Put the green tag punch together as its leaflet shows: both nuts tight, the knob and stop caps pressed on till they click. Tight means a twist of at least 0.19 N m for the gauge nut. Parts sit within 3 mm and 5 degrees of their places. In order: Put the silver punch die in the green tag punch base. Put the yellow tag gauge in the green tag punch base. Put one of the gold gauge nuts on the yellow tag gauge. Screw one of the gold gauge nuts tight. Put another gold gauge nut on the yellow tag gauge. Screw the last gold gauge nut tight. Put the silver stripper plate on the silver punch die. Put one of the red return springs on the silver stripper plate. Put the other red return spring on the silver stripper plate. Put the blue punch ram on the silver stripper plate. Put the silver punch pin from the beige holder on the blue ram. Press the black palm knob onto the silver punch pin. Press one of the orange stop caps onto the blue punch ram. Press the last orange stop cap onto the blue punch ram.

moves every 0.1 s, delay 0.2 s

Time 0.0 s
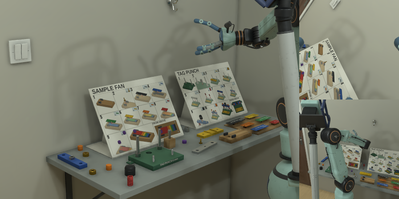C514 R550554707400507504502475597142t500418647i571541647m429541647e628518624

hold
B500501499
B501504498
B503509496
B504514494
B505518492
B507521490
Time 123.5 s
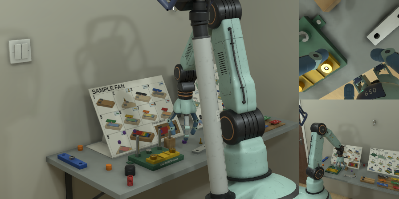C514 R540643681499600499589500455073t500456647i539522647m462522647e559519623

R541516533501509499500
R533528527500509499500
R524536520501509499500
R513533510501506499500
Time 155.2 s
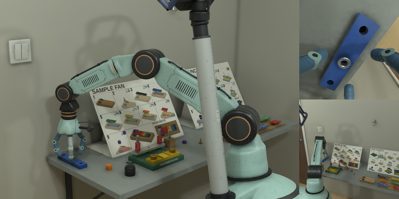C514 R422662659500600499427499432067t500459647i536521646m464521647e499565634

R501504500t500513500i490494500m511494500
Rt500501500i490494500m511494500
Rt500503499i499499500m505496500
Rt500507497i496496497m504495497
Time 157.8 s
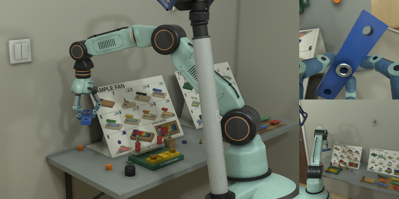C514 R443619664500600498400500499038t500468647i520515645m480515645e521539631

R552502512500520498500
R551503512500520499500
R551504512500520499500
R551506512499521498500
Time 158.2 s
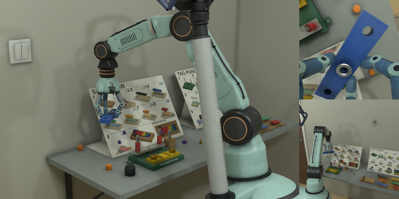C514 R465621669501600498405501530038t500468647i519515645m481515645e536528629

R550509512499520498500
R549514512500520498500
R543520511500519498500
R534524508500517499500
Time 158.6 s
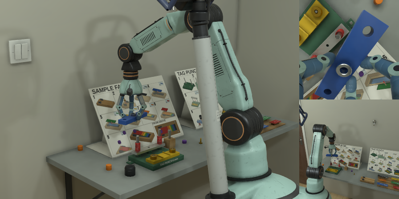C514 R488625673502600497418503558038t500468647i519515645m481515645e547523626

R521523505500513499500
R509518502500508499500
R502510500
R500503500
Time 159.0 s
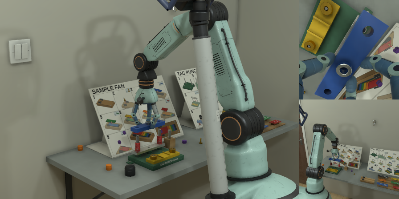C514 R498635675502600496431504573038t500468647i519515645m481515645e548523627

hold
hold
R500500501501500499500
R500502501
R500504501
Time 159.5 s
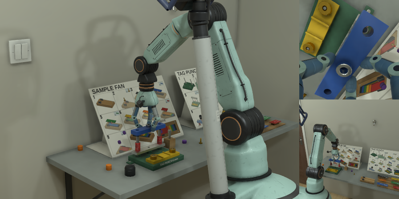C514 R498636676502600497432504573038t500468647i519515645m481515645e548523628

R500507500
R500512500
R500515500
R500514500
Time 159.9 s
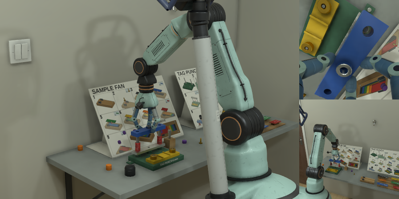C514 R498639676503600497432504573038t500468647i519515645m481515645e546524629

R500512500
R500507500
hold
hold
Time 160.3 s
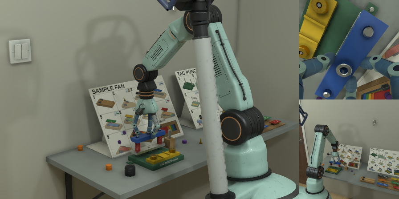C514 R498645676503600497432504573038t500468647i519515645m481515645e544526631

hold
Rt500512497i496494498m504494498
Rt500505498i503498500m498498500
R500500500t500498499i510502501m490502501
Rt500495500i512503502m487503502
Rt500495500i513503502m487503502
R500499500m491502501
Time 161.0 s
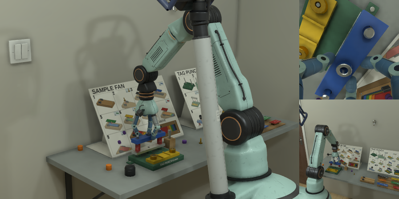C514 R498645676503600497432504573045t500466647i524516645m477516645e544526631

R500493500i503501500m497501500
R501486501t500500499m501500500
R506477507t500501500i499500500m501500500
R513471515m501500500
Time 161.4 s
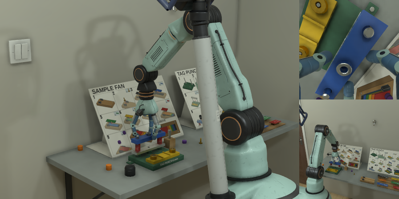C514 R498642676503600497432504573060t500462647i533519647m467519647e546525630

R523476528501500501500
R530487538
R534496543501500501500
R533505542
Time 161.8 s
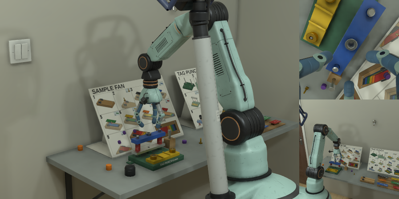C514 R506632685502600498432503573059t500463647i533519647m468519647e551523629

R529517536502500500500
R522527528502500500500
R513528517
R505522507501500500500
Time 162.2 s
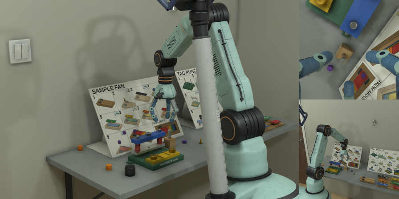C514 R519636701500600499432501573058t500463647i532519647m468519647e551526638

R501512501
hold
hold
hold
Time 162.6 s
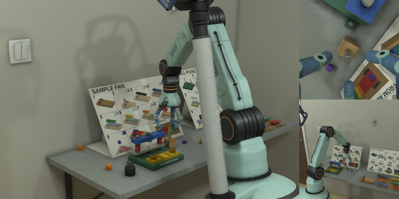C514 R521644704500600500432500573058t500463647i532519647m468519647e550528641

R501507498t500512500i490494500m510494500
R502513496t500513500
R501512497t500513500i489494500m511494500
R500507498t500513500i489494500m511494500
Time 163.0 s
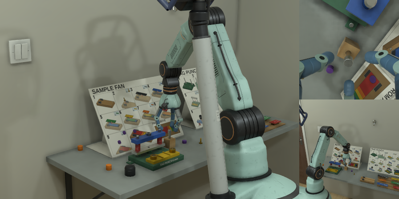C514 R522647703500600500432500573043t500472647i526515647m474515647e549529642

R500503500t500512500i489494500m511494500
Rt500506500i490494500m510494500
Rt500504499i495497499m505497499
Rt500504498i496498498m504498498
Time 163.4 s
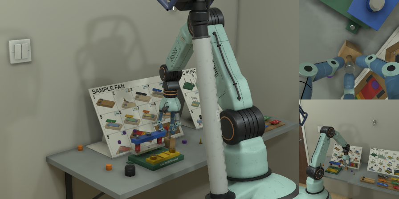C514 R522649703500600500432500573016t500486647i514508647m486508647e549529643

Rt500509496i492496495m508496495
Rt500511495i487493493m512493493
Rt500513494i484491491m515491491
Rt500513494i483490490m516490490
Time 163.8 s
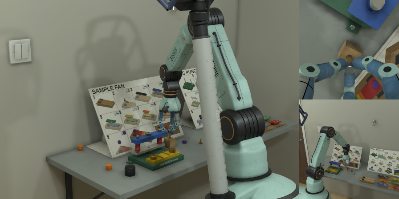C514 R522649703500600500432500573011t500488646i512508646m488507646e549529643

Ri484490490
Rt500512494i486491491m515491491
Rt500511494i487492492m514492492
Rt500510495i488493493m512493493
Rt500509495i489493493
Rt500509496i489493494m511494494
hold
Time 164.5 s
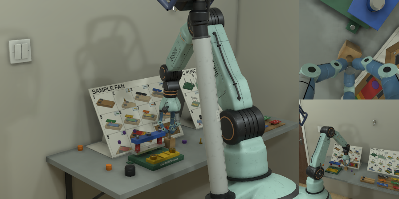C514 R522649703500600500432500573011t500488646i512507646m488507646e549529643

R500499500i488493493m512494493
R500493500
R500485500i490494494m510494494
R500480500t500508496m510495495
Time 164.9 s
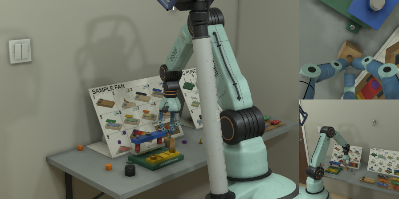C514 R522648703500600500432500573011t500488646i512507646m488507646e549529642

R500476499i491494495m509495495
R500471499500496500500t500507496
R498467498500492500500i490494495
R493463491500486500500
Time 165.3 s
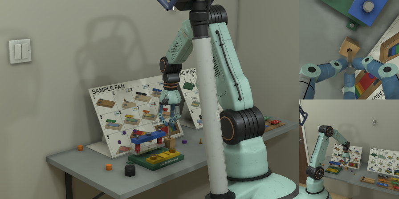C514 R522637703500600500430500571011t500488646i512507646m488508646e552526637

R487460482500482500500t500509496i488493494m512493494
R481465474500480500500t500511495i486492492m513493493
R476474467499480500500m514492492
R472483463499480500500t500510495i487493493m512493493
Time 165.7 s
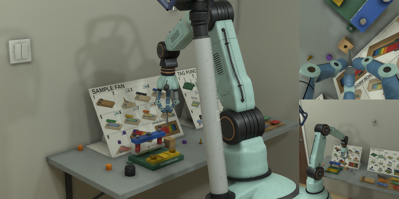C514 R517621696500600501415499552011t500488646i512507646m488508646e555521627

R471491461499480500500t500509496i489494494m511494494
R472498462500480500500t500508496i490494494m510495495
R475503467500483500500t500507496i490495495m509495495
R483509478499488500500i491495495
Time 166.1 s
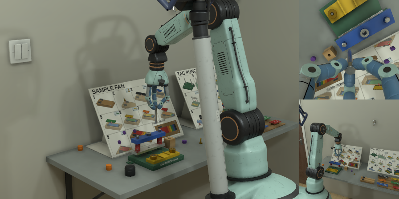C514 R504616680500600501403500524011t500489646i512508646m488508646e557519620

R492512490499493500500t500507497m508496496
R498509497t500507496i490494494m510495494
Rt500509495i488493493m512494493
Rt500509496m512494494
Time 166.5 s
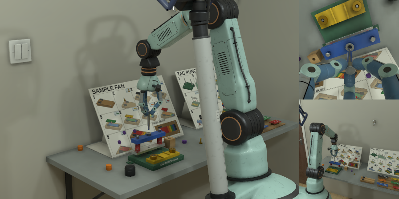C514 R499620674500600500401500512011t500488646i512508646m488508646e556519620

Rt500510495i487493492m513493493
R500500501499500501500t500512494i484491490m515491491
R501502500i485492491m515492491
R501504500500500501500t500511495i486492492m515492492
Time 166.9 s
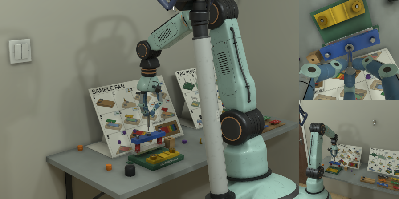C514 R499620674500600499401500512010t500489646i512508646m488508646e556519620

R501506500500500501500i487493492m514493492
R501508500
R500511500t500510495i488493493m512493493
R500514500t500508495i489494494m511494494
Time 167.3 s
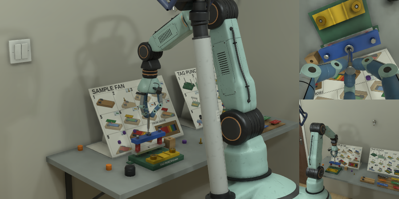C514 R500623674498600499401499512010t500489646i512508646m488508646e556519620

R500518500t500508496m510494495
R500521500i490494495
R500521500t500509495i487493493m512493493
R500521500m513493493
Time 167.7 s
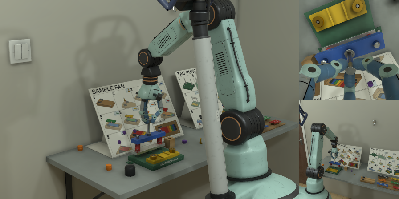C514 R500631674499600499401499512011t500489646i512508646m488508646e553521623

R500517500
R500512500
R500506500t500510495i486492492m514493492
hold
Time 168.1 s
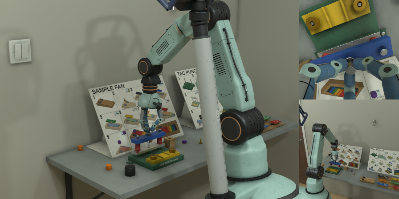C514 R500638674499600499401499512011t500489646i512508646m488508646e550522626

Rm514492492
hold
R500500500t500508496i489494494m511494494
Rt500503499i496498498m504498498
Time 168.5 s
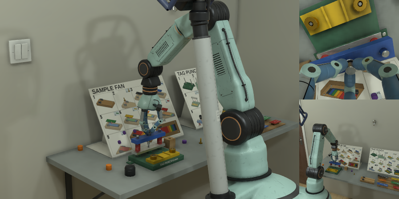C514 R500638674498600499401499512011t500489646i512508646m488508646e550522626

Rt500499500i501501500m499501500
Rt500497500i503502500m497502500
R500499500t500495500i504502500m496502500
R500493500t500480500i515508500m485508500
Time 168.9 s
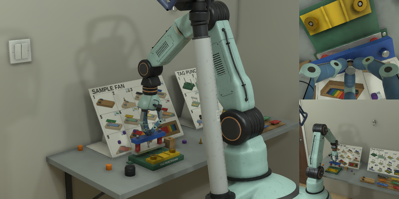C514 R500639674498600499401499512015t500487646i514509646m486509646e550522626

R499487498500501500500t500474500i520511500m480511500
R495481487500504500500t500479500i517509500m483509500
R490479473500506500500m490505500
R485487460500507500500
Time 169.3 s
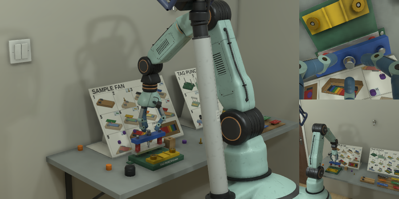C514 R499633672498600499401498515056t500463646i531518646m470518646e552521623

R481498452499509500500
R479506448499509499500
R480511449499509499500
R481520451499509500500
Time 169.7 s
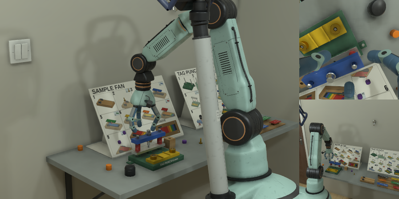C514 R491631653499600500404499527064t500460646i534520646m466520646e555519618

R483529457499509501500
R486538467499509500500
R491541478499508500500
R495536488499506501500
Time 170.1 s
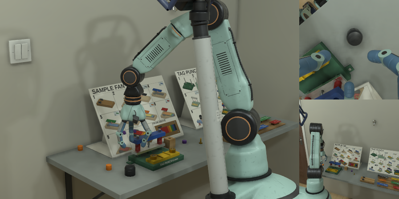C514 R484642634500600501408500540064t500460646i534520646m466520646e546522618

R498525495499504501500
R500513499
hold
hold
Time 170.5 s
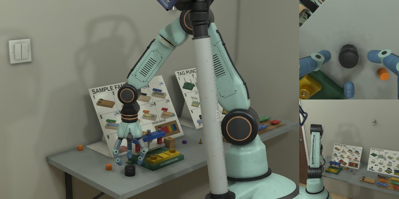C514 R482654631500600500411500545064t500460646i534520646m466520646e538525620

hold
R500510500t500512500i490494500m510494500
R501520501
R501517501t500512500i490494500m510494500
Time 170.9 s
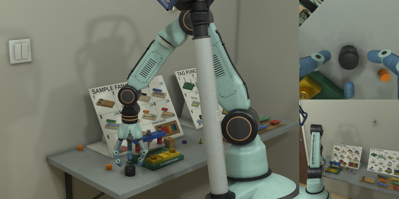C514 R482656631500600500411500545060t500462646i533519646m467519646e537526621

R500509500t500510500i490494500m509494500
R500504500t500508497i489494496m511494496
Rt500520491i475486486m524486486
Rt500530482i463479472m537479472
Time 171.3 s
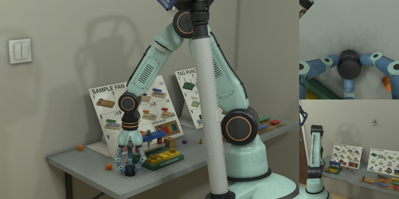C514 R482660631500600500411500545036t500475647i523514647m477513647e534528622

Rt500532480i462478469m538478469
Ri463478471m538479471
Rt500531482
Rt500530482
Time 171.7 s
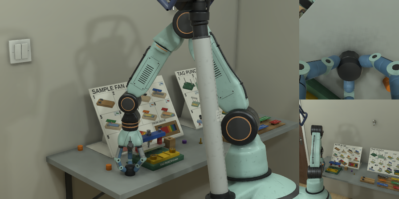C514 R482661632500600500411500545033t500477645i521513645m479513645e533528622

Rm538478470
hold
R500499500
R500493500
R501485500
R501474501
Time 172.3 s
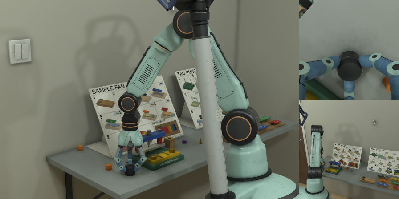C514 R482659632499600500411500545033t500477645i521513645m479513645e534527622

R502463504
R504457510
R506454517
R510458525
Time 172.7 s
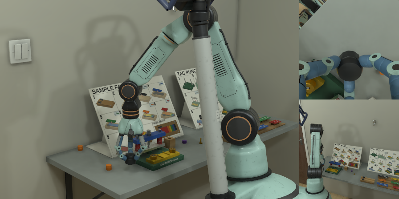C514 R483645634499600500411499545033t500477645i521513645m479513645e545522619

R512464532
R515473539
R516481544
R517487547501500499500
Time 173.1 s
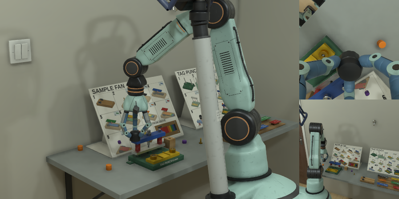C514 R489629647499600499411499545033t500477645i521513645m479513645e556519617

R518493547
R517499545
R515505540
R509510527
